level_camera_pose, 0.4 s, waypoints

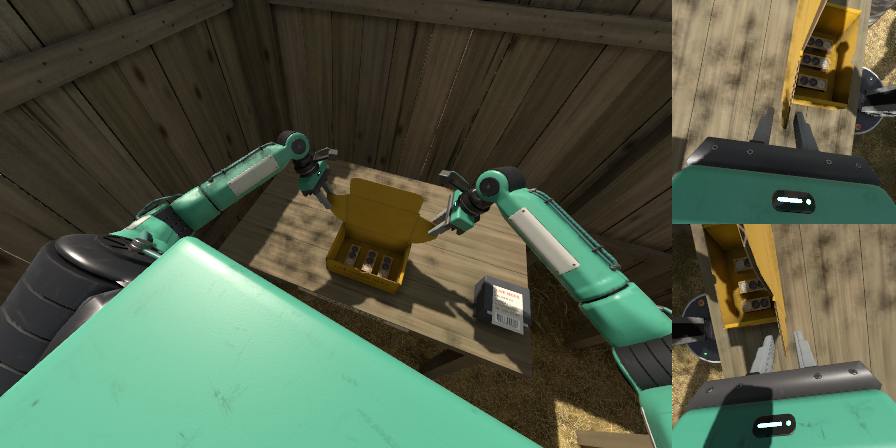R 276 577 417, -35 93 14, 36 0 93, 30. L -19 601 536, 46 87 -19, -37 0 -93, 30. Base. Camera 1567, 0 80 60, 100 0 0
R569644354465593514536500593030 L495650384546587481463500407030 B500500500

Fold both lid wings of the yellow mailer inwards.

R569644354466593514537500593000 L495650384546587481463500407000
